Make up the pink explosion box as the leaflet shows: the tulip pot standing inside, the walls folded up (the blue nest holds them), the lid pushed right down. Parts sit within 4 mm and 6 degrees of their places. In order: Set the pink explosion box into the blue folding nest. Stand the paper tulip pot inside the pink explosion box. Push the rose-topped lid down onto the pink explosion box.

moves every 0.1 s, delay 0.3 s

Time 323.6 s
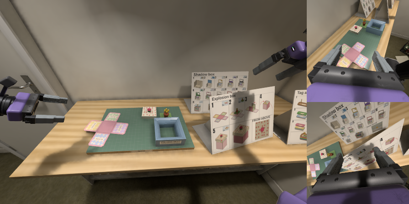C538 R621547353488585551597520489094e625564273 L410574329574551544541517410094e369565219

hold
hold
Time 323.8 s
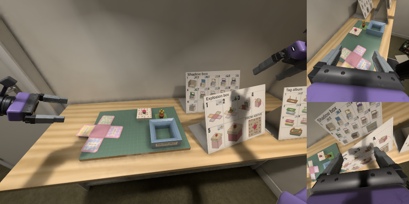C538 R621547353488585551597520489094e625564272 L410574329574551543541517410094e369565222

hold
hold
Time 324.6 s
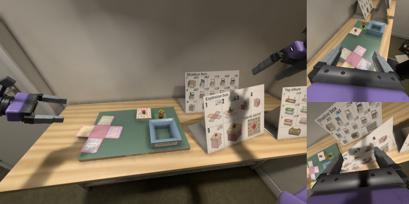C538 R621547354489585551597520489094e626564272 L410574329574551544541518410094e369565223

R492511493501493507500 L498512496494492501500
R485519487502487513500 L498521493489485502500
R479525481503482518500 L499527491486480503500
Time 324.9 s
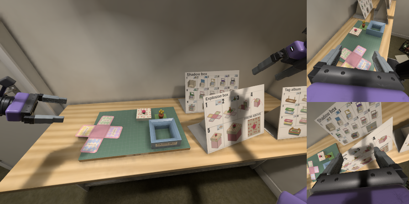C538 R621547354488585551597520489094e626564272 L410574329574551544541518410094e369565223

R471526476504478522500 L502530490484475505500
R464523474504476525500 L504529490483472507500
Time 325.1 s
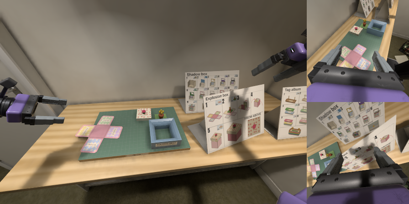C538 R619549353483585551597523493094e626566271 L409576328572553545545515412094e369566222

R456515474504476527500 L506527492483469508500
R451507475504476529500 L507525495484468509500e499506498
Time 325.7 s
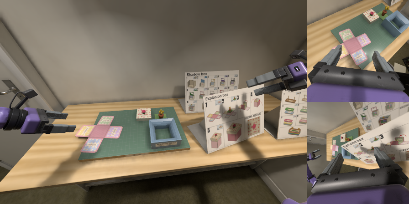C538 R602558342437566541578557528094e632580261 L411590325543572554578501438094e368573216

R431471512492486522500 L513554496485469505500
R432473519489490516500 L513556494486472504500
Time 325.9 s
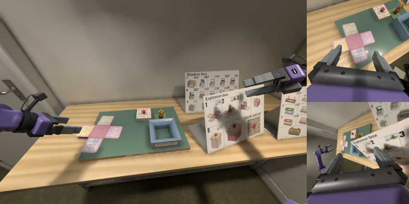C538 R592556340423555533564568537094e632582259 L412595325529578555588500453094e368572217

R433478525486494511500 L511549493489478502500
R434484529485496506500 L509537493492484501500
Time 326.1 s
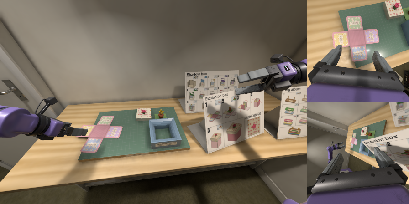C538 R582552340413544524550576541094e632581261 L414602324517584552595500469094e368569220

R433492532484499502500 L505523495
R433498533484501498500
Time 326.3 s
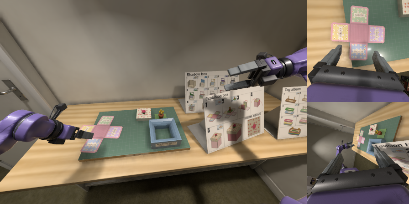C538 R571547343409538517541583538094e630577265 L417611323508588547599500484094e369565224

R433506533484503495500 L501504499499498500500
R434513532483504492500
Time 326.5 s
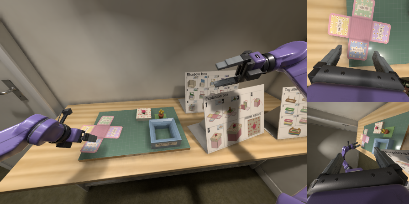C538 R561545348408536511538587532094e628572271 L418617322503590544600500493094e370563227

R436520530483505489500
R437527528483506486500
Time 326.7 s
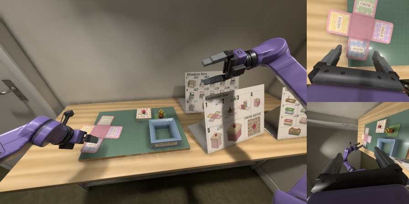C538 R551545353408539508539589524094e624566277 L418619322503590543600500495094e371562228

R439534526484508483500
R442540524484509480500
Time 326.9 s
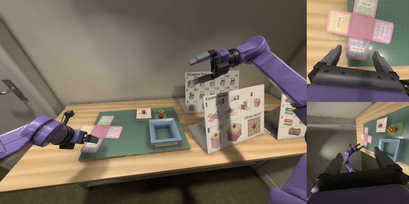C538 R541547358410543506544589515094e619562283 L418619322502590543600500495094e371562229

R447547521484510476500
R453553518484512473500
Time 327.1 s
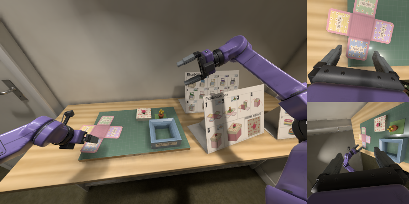C538 R531551362414551504551586505094e613557289 L418619322502590543600500495094e371562229

R461556514485513471500
R470556511487515470500
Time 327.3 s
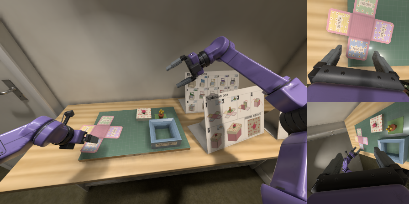C538 R522557366420560503560580495094e606554294 L419619322502590543600500495094e371562229

R481553507488516469500
R490549505490517469500
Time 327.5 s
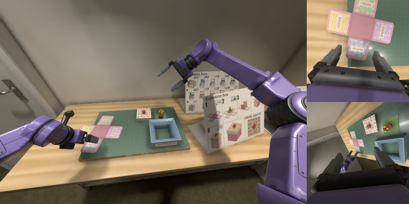C538 R514566369430571501570569484094e597550299 L418619322502590543600500495094e371562229

R499543503491518468500
R505538502493519469500
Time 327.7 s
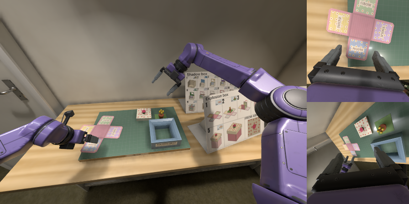C538 R509575370442582500579555474094e589548302 L419619322502590543600500495094e371562229

R510531501495519470500
R512524501497518472500
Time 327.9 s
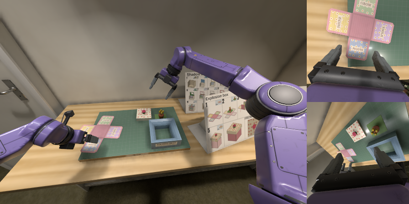C538 R508583371457590499584540463094e582546304 L419619322502590543600500495094e371562229

R512516501499515477500
R509510500500511483500
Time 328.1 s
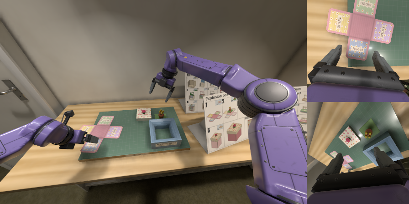C538 R509589372473596499585523453094e575544305 L419619322502590543600500495094e371562229

R506505500501507490500
hold
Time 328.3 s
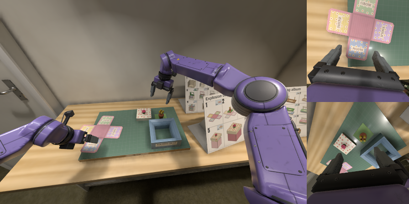C538 R511593372488599499583509445094e569543305 L419619322502590543600500495094e371562229

hold
hold
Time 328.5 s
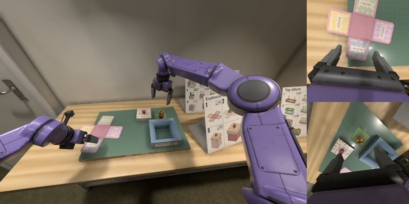C538 R512594372497600500580502440094e565542305 L419619322502590543600500495094e371562229

hold
R501509500500500500460 L501509504500501500500
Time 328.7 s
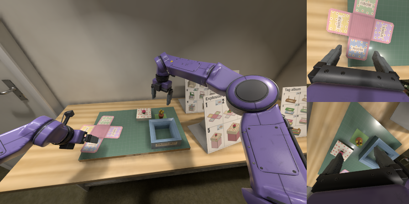C538 R513594372499600500579501438094e563542305 L419619322502590543600500495094e371562229

R502520499500500500460 L502517508
R503538500499501500466 L503526513
R504552500 L503529515500501500500
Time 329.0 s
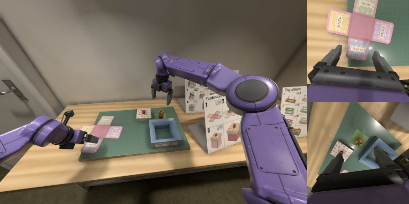C538 R513594372500600500579500438094e563541305 L418619322502590543600500495094e371562229

R505560500500502500500 L503527514
R505561499 L502522511
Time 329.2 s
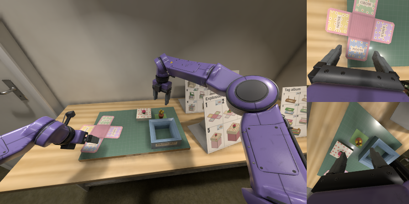C538 R513597372500600500579500438055e564542305 L419621323502590543600500495094e371562230

R503555499 L501514506
R502547499
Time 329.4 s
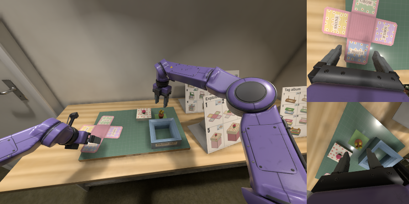C538 R513604372500600500578500438052e565544306 L419625325503590543600500494094e372561233

R500536499500500500500
R500526499
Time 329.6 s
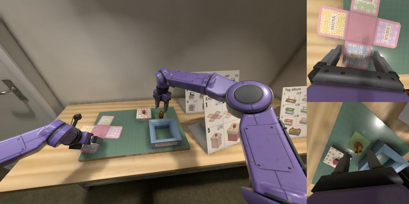C538 R514614372500600500577500437052e568548308 L420629327503591542600500494094e372561236

R500516500
hold
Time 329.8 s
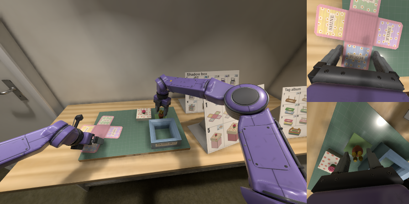C538 R514622372500600500577500437052e568551310 L420631328503590543600500494094e372561237

R500503500
hold
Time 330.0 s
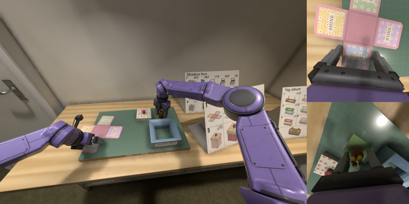C538 R514627372500600500577500437052e569553311 L420631328503590543600500494094e372562237

hold
hold
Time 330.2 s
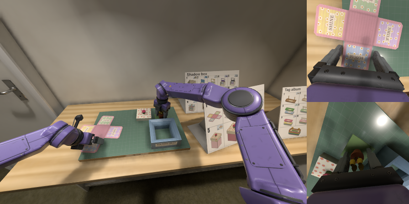C538 R515629372500600500577500437052e569554311 L420631328503590543600499494094e372562237

R500500500500500500480 L500501500500500501488
hold
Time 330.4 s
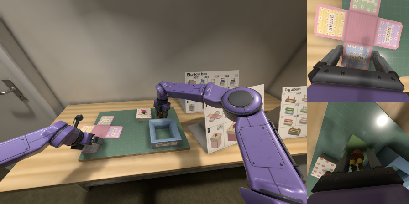C538 R515629371500600500577500437052e569554311 L420631328503590543600499494094e372562237

R500500500
hold
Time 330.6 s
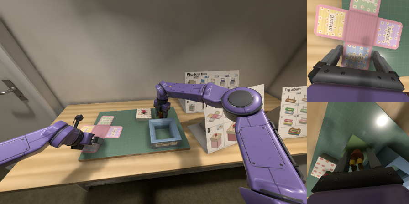C538 R514629371500600500577500437051e569554311 L420631328503590543600499494093e372562237

R500498501 L500500500
R500491501 L500492501
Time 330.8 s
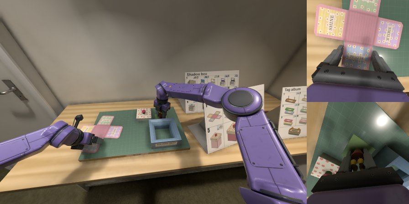C538 R515629371500600500577500437035e569554311 L420631328503590543600500494086e372562237

R500480500 L501480500
R500463500 L506462500
R500448499 L514450499500499500500
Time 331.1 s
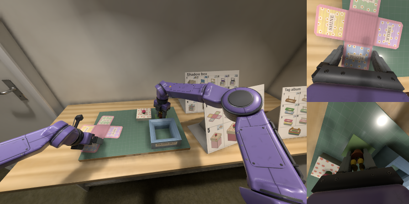C538 R515629372500600500577500437034e569554311 L420631328503590543600500494086e372562237

R500439500 L530448498500499500500
R500438500 L545455497500498500500
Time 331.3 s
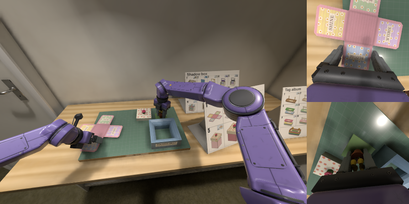C538 R515626371500600500577500437034e569553310 L420628328502590543600500494086e373561236

R500447500 L560469495500497500500
R500460500 L569482495500497500500
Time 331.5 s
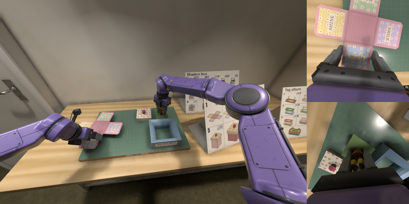C538 R515617372500600500577500437034e569550309 L422620328502590543600500494086e373559236

R500475500 L573492494500497500500
L575497494500497499500
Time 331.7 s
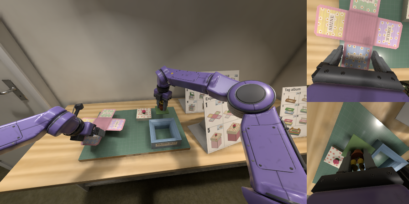C538 R515607372500600500577500436034e568546307 L429613328502590543600500496086e376554238

L576500494500496499500
L576501494500496499500
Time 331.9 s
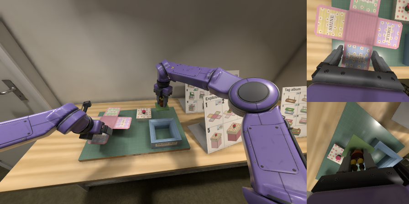C538 R514601372500600500577500437034e567544306 L440610327500590543600501498086e380548243

L577501494500497499500
L577501494500497499500
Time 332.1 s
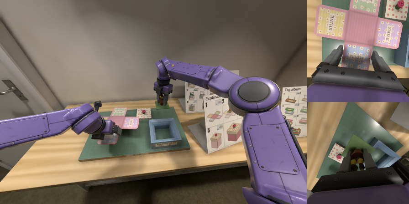C538 R514599372500600500577500437034e566543306 L452609326499590543600501500086e386544250

L576500494500497499500
L576500494500497499500
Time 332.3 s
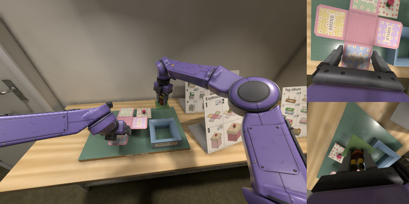C538 R514599372500600500577500437034e566543305 L464609325498590543600501502086e394540257

L576500494500497499500
L576501494500497499500
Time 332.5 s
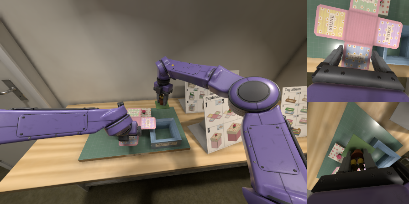C538 R514599372500600500577500437034e566543305 L476609324498591542600501504086e403537263

L574500494500496499500
L568501495
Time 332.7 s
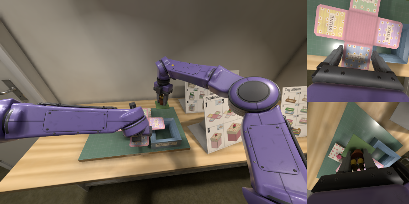C538 R514599372500600500577500437034e566543305 L488609323497591542600501506086e412535269

L553505496501498499500
L537509497501499499500
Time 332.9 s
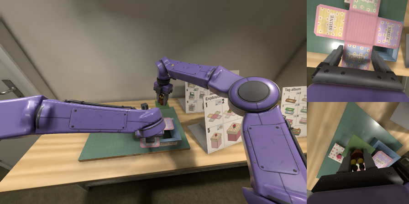C538 R514599372500600500577500437034e566543305 L500609322496591542600501508086e423535273

L520508499
hold
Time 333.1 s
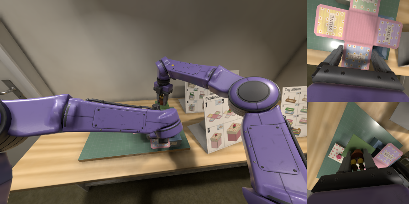C538 R514599372500600500577500437034e566543305 L510610321495591542600501510086e433535275

hold
hold
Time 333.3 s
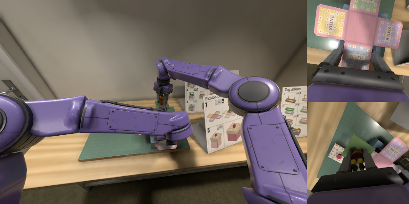C538 R514599372500600500577500437034e566543305 L516611321495590542599500511086e440537277

hold
L500504500
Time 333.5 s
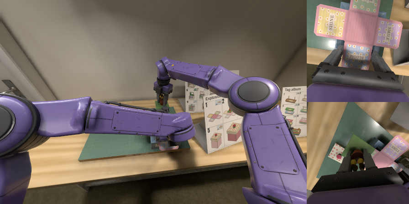C538 R514599372500600500577500437034e566543305 L518612321496590543599500510086e442537277

L500508499
L500511499
L500511499
L500508499
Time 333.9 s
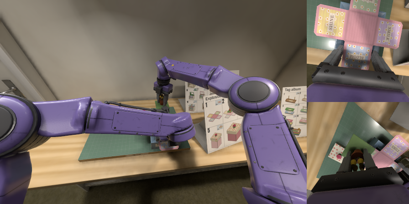C538 R514599372500600500577500437034e566543305 L518612321496590543599500510086e442537277

L500505499
hold
